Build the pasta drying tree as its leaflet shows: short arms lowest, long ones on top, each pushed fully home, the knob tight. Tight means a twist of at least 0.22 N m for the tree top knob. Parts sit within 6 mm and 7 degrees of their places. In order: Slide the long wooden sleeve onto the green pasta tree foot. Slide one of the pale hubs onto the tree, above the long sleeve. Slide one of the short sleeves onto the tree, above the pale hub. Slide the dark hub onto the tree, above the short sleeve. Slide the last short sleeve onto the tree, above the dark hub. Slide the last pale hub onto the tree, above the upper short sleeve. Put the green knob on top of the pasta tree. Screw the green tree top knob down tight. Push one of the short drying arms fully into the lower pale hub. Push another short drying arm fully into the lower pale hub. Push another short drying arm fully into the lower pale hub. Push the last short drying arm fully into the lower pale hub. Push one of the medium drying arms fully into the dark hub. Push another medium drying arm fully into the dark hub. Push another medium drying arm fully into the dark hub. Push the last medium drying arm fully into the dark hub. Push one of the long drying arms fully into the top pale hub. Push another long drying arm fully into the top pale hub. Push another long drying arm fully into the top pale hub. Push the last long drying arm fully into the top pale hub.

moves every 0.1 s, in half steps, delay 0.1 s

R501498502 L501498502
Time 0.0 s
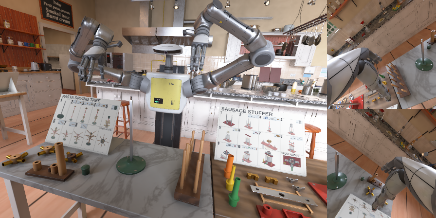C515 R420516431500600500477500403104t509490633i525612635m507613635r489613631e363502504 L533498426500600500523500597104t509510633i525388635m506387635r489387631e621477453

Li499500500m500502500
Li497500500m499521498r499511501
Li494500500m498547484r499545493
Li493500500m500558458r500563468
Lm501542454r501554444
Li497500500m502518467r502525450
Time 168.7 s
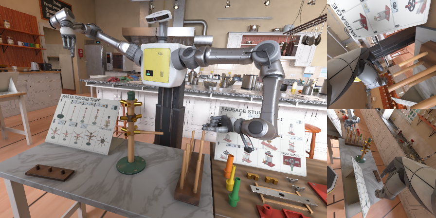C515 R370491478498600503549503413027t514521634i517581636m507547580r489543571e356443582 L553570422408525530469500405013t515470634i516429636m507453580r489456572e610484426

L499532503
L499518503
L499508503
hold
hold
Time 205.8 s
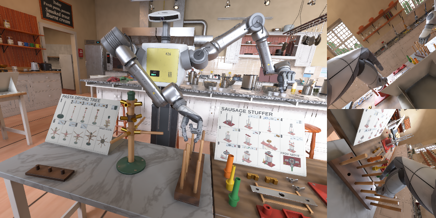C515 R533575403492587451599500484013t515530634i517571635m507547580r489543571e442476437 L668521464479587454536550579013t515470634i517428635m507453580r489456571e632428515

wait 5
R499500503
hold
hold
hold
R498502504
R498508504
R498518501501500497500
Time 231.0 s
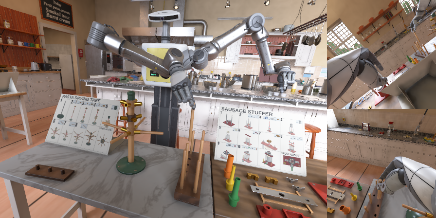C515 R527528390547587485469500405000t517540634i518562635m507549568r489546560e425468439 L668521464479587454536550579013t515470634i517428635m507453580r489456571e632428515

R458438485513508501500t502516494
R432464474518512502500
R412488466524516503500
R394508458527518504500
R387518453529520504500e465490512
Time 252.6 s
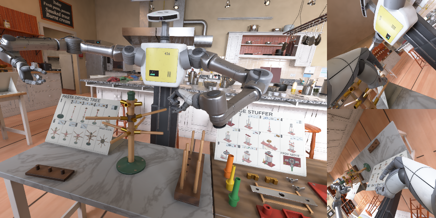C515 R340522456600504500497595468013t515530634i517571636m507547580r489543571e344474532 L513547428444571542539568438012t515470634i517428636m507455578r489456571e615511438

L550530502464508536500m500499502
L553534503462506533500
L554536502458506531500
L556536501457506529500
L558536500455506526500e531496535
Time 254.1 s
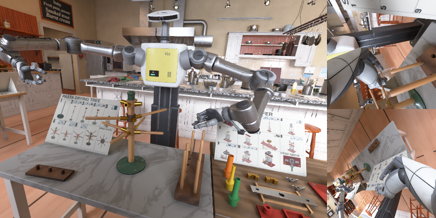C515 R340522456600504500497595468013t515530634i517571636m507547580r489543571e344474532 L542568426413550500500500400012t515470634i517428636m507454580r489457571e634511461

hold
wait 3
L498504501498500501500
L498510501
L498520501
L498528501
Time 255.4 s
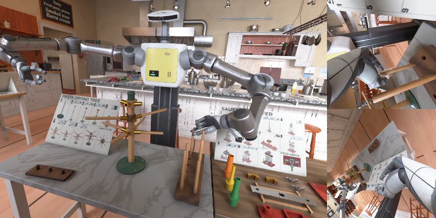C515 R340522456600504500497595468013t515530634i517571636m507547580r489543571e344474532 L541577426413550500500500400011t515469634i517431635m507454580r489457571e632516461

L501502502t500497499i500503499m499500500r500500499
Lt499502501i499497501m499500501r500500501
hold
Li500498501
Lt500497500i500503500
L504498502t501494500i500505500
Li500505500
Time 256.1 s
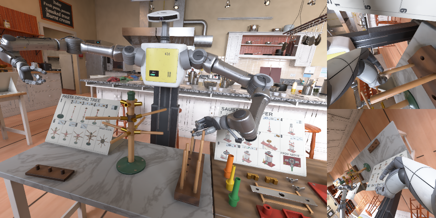C515 R340522456600504500497595468013t515530634i517571636m507547580r489543571e344474532 L541578426413550500500500400007t516466634i517433635m506453580r489457571e632517461

Lt501495500i501505500
Lt501495500i501505500
Lt500496499i500504499
Lt501490496i502510496m500500497r500500497
Lt502484493i503516493
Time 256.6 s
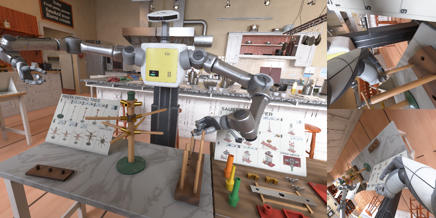C515 R340522456600504500497595468013t515530634i517571636m507547580r489543571e344474532 L541578426413550500500500400000t516462635i517438636m506453580r489456571e632517461

Lt502483494m501500496r500500497
Lt501483494i502516494m501500497r500500497
Lt501484495m500500497r500500497
Lt501484495m500500497r500500497
Lt502484495m500500497r500499497
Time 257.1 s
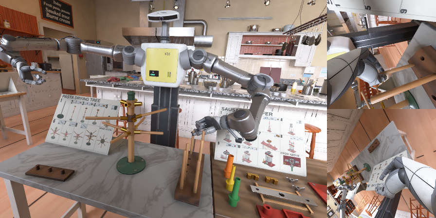C515 R340522456600504500497595468013t515530634i517571636m507547580r489543571e344474532 L541578426413550500500500400000t517461634i517438635m507453575r489456566e632517461

Lt502484495m500500497r500499497
Lt502484494m500500497r500499497
Lt501484494m500500497r500499497
L501498502t501484494m500500497
L501492502t501484495m500499497r500499499
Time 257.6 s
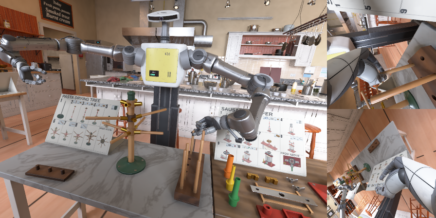C515 R340522456600504500497595468013t515530634i517571636m507547580r489543571e344474532 L541578426413550500500500400000t517460634i517438635m507452570r489455561e632517461

L501484502t501484495r500499499
L501472502t501484495
L501458502t501484494
L498442504t501484494
L488430508499502496500t501484494
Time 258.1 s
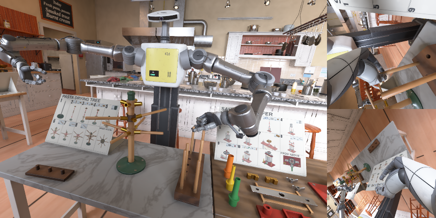C515 R340522456600504500497595468013t515530634i517571636m507547580r489543571e344474532 L541569426414550500500499400000t517460634i517438635m507451568r489454560e634512461

L472422516499508488500t501484494
L456418525499512481500t501484494
L438420533497516473500t501484494
L420422539495520467500t501485494
L407432541491526465500t501485495
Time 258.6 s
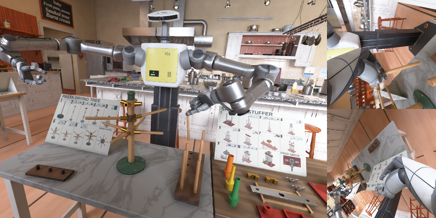C515 R340522456600504500497595468013t515530634i517571636m507547580r489543571e344474532 L530551432423564506491498400000t517460634i517438635m507451568r489454560e632503455

L400446541487528463500t501485495
L393464538483530463500t501484495
L388480537478534467500t501484495
L384492535474536469500t501484495e322474391
L383498533470536470500t501484494e308466408
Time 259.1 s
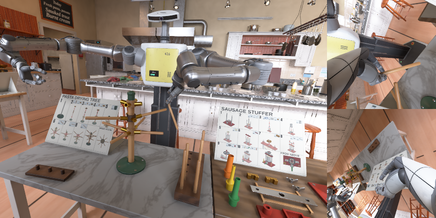C515 R340522456600504500497595468013t515530634i517571636m507547580r489543571e344474532 L504543442450586511463490408000t517460634i517438635m507451568r489454560e604499427

L384500532468532471500t501484494
L384502535465528473500t501484494
L384504535460522476500t501484494
L384504535456516481500t501484494
L383506533451510485500t501485494
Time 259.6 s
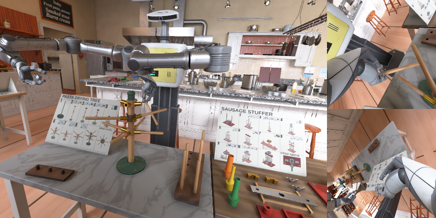C515 R340522456600504500497595468013t515530634i517571636m507547580r489543571e344474532 L471545450475596488436475427000t517460634i517438635m507451568r489454560e542486412

L384506532449504489500t501485495
L393508527450502490500t501484495
L406508522455502494500t501484495
L430506514463502496500t501484495
L453504505473500499500t501484494
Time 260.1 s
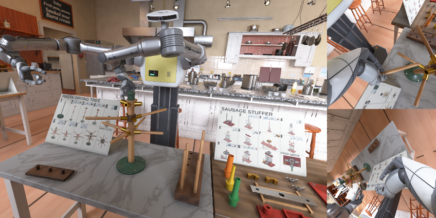C515 R340522456600504500497595468013t515530634i517571636m507547580r489543571e344473532 L446547454484587453431456443000t517460634i517438635m507451568r489454560e507476423

L477502498486500500500t501484494i503517493
L493502497494500502500t501484494
L501500497t501485494
Lt501484495
Lt501484495i503516494
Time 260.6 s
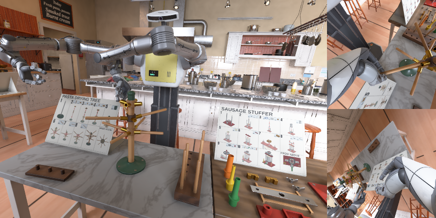C515 R340522456600504500497595468013t515530634i517571636m507547580r489543571e344473532 L441547453484582445430451447000t517461634i517438635m507451568r489454560e498473429

Lt501484495
Lt501484494
Lt501484494
Lt501484494
Lt501484494
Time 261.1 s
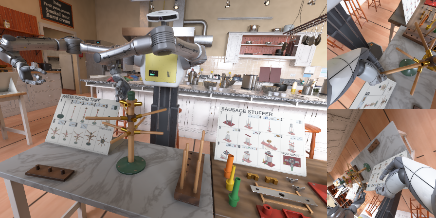C515 R340522456600504500497595468013t515530634i517571636m507547580r489543571e344473532 L441547453484582445431451447000t517460634i518438635m507451568r489454560e498473429

Lt501484495
Lt501484495
Lt501485495
L502498499t501484494
L502498496t501484494
L503498493t501484494
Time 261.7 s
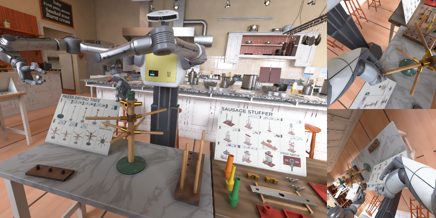C515 R340522456600504500497595468013t515530634i517571636m507547580r489543571e344473532 L441547453484582445431451447000t517460634i518438635m507451568r489454560e498473429

L504500492t501485494
L506500494501500502500t501485494
L506500494t501484495
L505498497t501484495
L505498497t501484495
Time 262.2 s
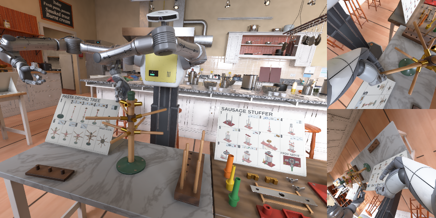C515 R340522456600504500497595468013t515530634i517571636m507547580r489543571e344473532 L441548451484582445431451447000t517460634i518438635m507451568r489454560e499473428

Lt501484494
Lt501484494
Lt502484494
Lt502485495
Lt502485495
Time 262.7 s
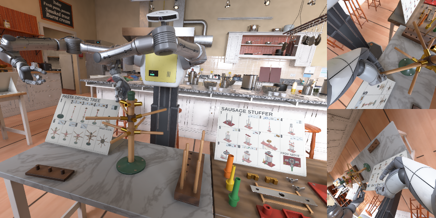C515 R340522456600504500497595468013t515530634i517571636m507547580r489543571e344474532 L441547451483582445431451447000t517460634i518438635m507451568r489454560e499473428

L503500501t502485495
L502498503t502485495
L502498506t502485495
L500498507t502485495
Lt502484495
hold
L502498503
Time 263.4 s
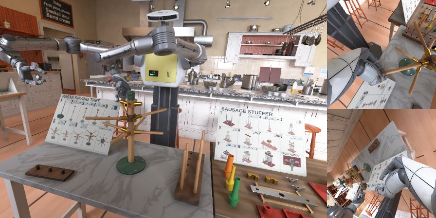C515 R340522456600504500497595468013t515530634i517571636m507547580r489543571e344473532 L441547452484582445431451447000t517461634i518438635m507451568r489454560e499473428

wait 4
L503498501
L504498499
L506498498
L508500497499498498500
L507500496
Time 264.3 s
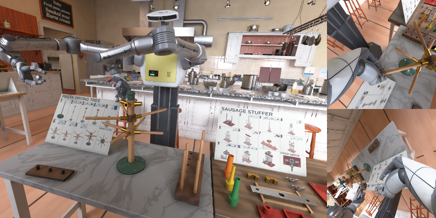C515 R340522456600504500497595468013t515530634i517571636m507547580r489543571e344473532 L441547452484582445431451447000t517460634i518438635m507451568r489454560e499473428

hold
L504498499
hold
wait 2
L504498499
L507500496
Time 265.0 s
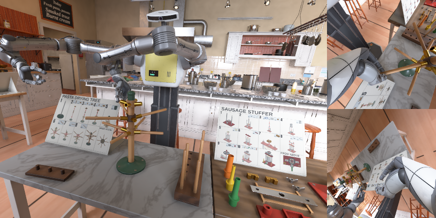C515 R340522456600504500497595468013t515530634i517571636m507547580r489543571e344473532 L442548451485582445431451447000t517460634i518438635m507451568r489454560e499473428

L509502489
L513502484
L515502483501502502500
L515502483
L513500487
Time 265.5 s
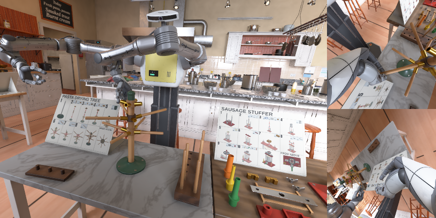C515 R340522456600504500497595468013t515530634i517571636m507547580r489543571e344473532 L444548447484582445431451447000t517460634i518438635m507451568r489454560e502473426

L508500494
hold
L503500498
hold
hold
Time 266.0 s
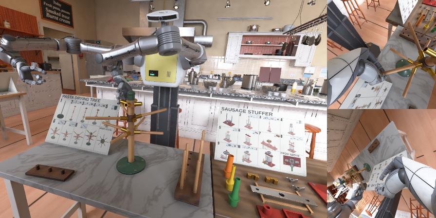C515 R340522456600504500497595468013t515530634i517571636m507547580r489543571e344474532 L445549446484582446431451447000t517460634i518438635m507451568r489454560e504474425

L506500498t502488496i501513495
L506502498t501496499i501504499
Lt500501500i501500500
L504504499i501499500
Li500499500
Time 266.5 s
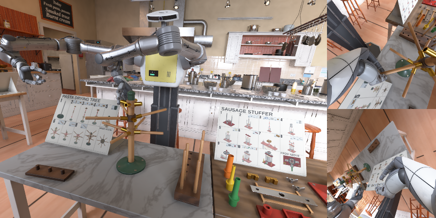C515 R340522456600504500497595468013t515530634i517571636m507547580r489543571e344474532 L445549445484582445431451447001t517462634i518437636m507451568r489454560e504474425

Lt500500499
L500496507t499503500i499497500
L500494510t499507500i499493500m500501503r500501503
L500488517t499508500i499492500m500502505r500501506
L500482522501498502500t499505500i499495500m500501508r500501506
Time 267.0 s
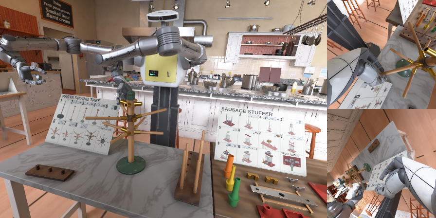C515 R340522456600504500497595468013t515530634i517571636m507547580r489543571e344473532 L445549446484582445431451447007t516465634i517433636m507452568r489454560e504474425

L507474517503496505500i499499500m500500505r500501506
L521466505505494511500m500500503r500501505
L539460486509490520500m500500502r500501504
L556458465512484528500m500500502r500501503
L572456442516480535500m499500502
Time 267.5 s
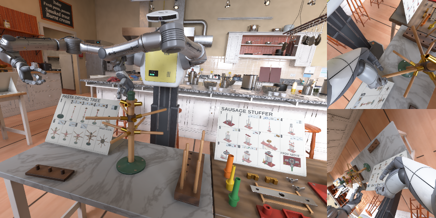C515 R340522456600503500497595468013t515530634i517571636m507547580r489543571e344473532 L448542448480583447437448442013t515470634i516429636m507453576r489456570e510471421

L583456427518476541500m499500502
L589460418518474541500m500500502
L591466417519472538500m500500502
L589474418519470535500m500500502
L588482416518468534500
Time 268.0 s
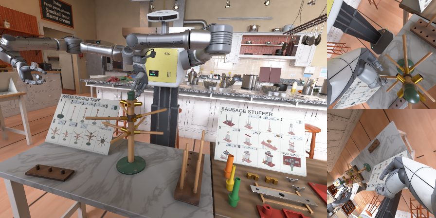C515 R340522456600504500497595468013t515530634i517571636m507547580r489543571e344474532 L470531427461580454475443422013t515470634i516429636m507453579r489457571e565475412

L590492415518466531500
L592498414518464531500
L593500413520462530500
L590502412519462528500
L590508415516462528500
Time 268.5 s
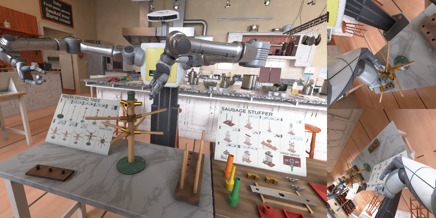C515 R340522456600504500497595468013t515530634i517571636m507547580r489543571e344474532 L490529407454576454512454412013t515470634i516429636m507453580r489457571e596483421

L585516419516462528500
L581532424515460526500
L576548427514458524500
L570564431512456521500
L567574435509456520500
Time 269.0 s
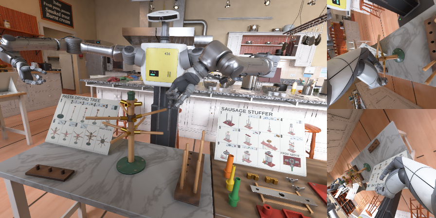C515 R340522456600504500497595468013t515530634i517571636m507547580r489543571e344474532 L511535386454573449551475418013t515470634i516429636m507453580r489457571e616493435

L563584440509454520500
L562586441509454520500
L555582449508460516500
L547576456506466513500
L534564468505474511500
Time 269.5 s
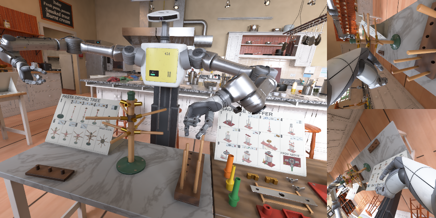C515 R340522456600504500497595468013t515530634i517571636m507547580r489543571e344474532 L529557368464571439583494444013t515470634i516429636m507453580r489457571e623510446

L522550478503482508500
L509532489501490504500
L503516498
L499506503500498500500
hold
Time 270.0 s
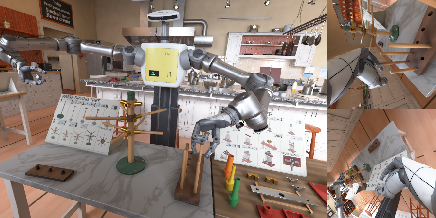C515 R340522456600504500497595468013t515530634i517571636m507547580r489543571e344474532 L533567364468571437589500454013t515470634i516429636m507453580r489457571e622515448

hold
hold
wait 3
L501504502
L501510502
L500522500
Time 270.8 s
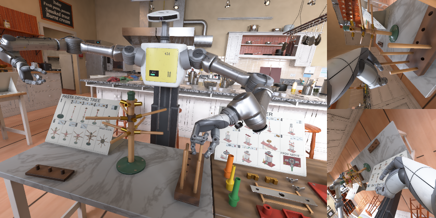C515 R340522456600504500497595468013t515530634i517571636m507547580r489543571e344474532 L533567364468571437589499455013t515470634i516429636m507453580r489457571e622515448

L500530500
L503534501
L503532501t500498500i500503500
L501526502t500497499i500504499
L501518502t501491498i501509498m500500498r500500498
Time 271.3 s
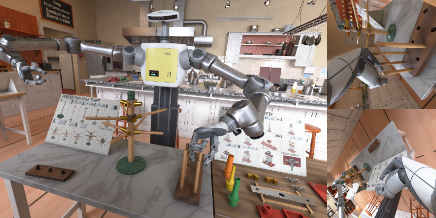C515 R340522456600504500497595468013t515530634i517571636m507547580r489543571e344474532 L533575363468571437589500454013t515470634i516429636m507453580r489457571e620520448

L501506502498500501500t499500500i500501500m500499500r500499500
Lt500496499i501505499m500500499r500500499
L502498503t499503501i499496501m500500501r500500501
Lm500500501
Li499496501
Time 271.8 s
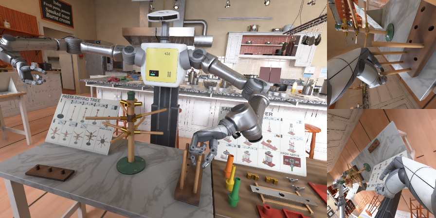C515 R340522456600504500497595468013t515530634i517571636m507547580r489543571e344474532 L533577363468570437589500454006t516466634i517434635m507453579r489457571e620522449

hold
Lt500497500i500504500
Lt501495500i501505500
Li501506500
Lt501496500i501506500
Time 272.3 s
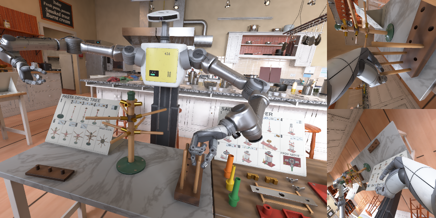C515 R340522456600504500497595468013t515530634i517571636m507547580r489543571e344474532 L533577363468570437589500454003t516463634i517436636m507453580r489457571e620522449

Lt500496500i500505500
Lt500497499i500504498
Lt501490497i502510496m500500497r500500498
Lt502484494i503515493r500500497
Lt502483494i503516494m500500496r500500497
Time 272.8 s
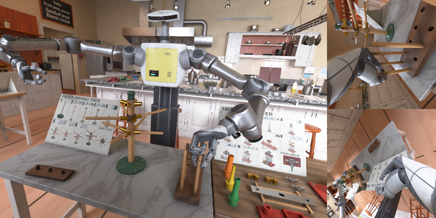C515 R340522456600504500497595468013t515530634i517571636m507547580r489543571e344474532 L533577363468570437589500454000t516462634i518439635m507453578r489456569e620522449

Lt501483494m500500497r500500497
Lt501484494m500500497r500500497
Lt501484495i502516494m500500497r500500497
Lt501484495m500500497r500500497
Lt501485495m500500497r500499497
Lt501484494m500500497r500499497
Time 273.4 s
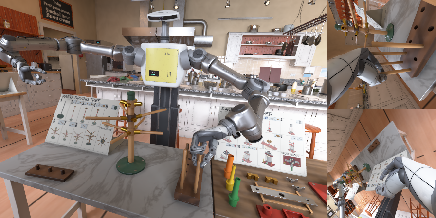C515 R340522456600504500497595468013t515530634i517571636m507547580r489543571e344474532 L533577363468570437589500454000t517461634i517439635m507453573r489456565e620522449

L503494501t501484494m500500497
L503486501t501484494m500500497r500499498
L501472502t501484495m500499497
L501454502t501487496i502514495r500499499
L503434501t500492497i501509497r500498499
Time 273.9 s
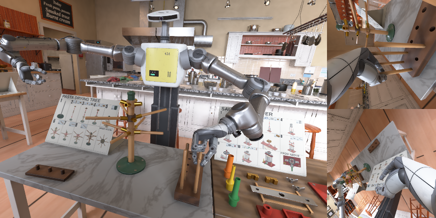C515 R340522456600504500497595468013t515530634i517571636m507547580r489543571e344474532 L533575363468570437589500454000t517461634i517439635m507452569r489455561e620521448

L501418502t500493498i501507498r500499499
L501406502t500493498
L502400503t500492498r500500501
L501396502t500491497i501508497r500500501
L501396502t501490497i502510497
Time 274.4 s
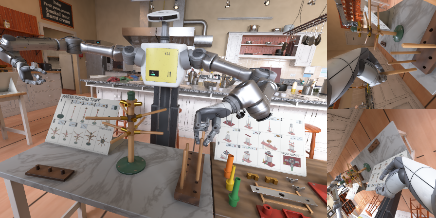C515 R340522456600504500497595468013t515530634i517571636m507547580r489543571e344474532 L533554363468570436589499455001t516462634i517439636m507451568r489453560e625507447

L500402500506500501500t501489496
L496412498511496502500t501489497r500500499
L488426496519492504500t500489497i501511496
L481442493527490504500t500490497
L470458491536488507500t501489497
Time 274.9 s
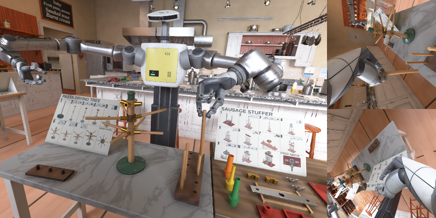C515 R340522456600504500497595468013t515530634i517571636m507547580r489543571e344474532 L531531363469575441590504457000t517462634i518439636m507451568r489453560e625493443

L463472491543486510500t501489497
L457484493548486514500t501488496
L453490495547486519500t501488496i502512496
L452496496546486522500t501488496i502512495
L451500499546488525500t501487496i503514495
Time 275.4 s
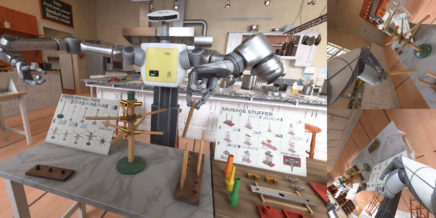C515 R340522456600504500497595468013t515530634i517571636m507547580r489543571e344474532 L521525362466589469593526474000t517462634i517439636m507451568r489453560e615492433

L450510500545488527500t501486495
L450524500543490529500t501485495i502515494
L451540502543492529500t501484494i502516493
L453554505543494531500t501484494
L456562506543494531500t501484495i503516494
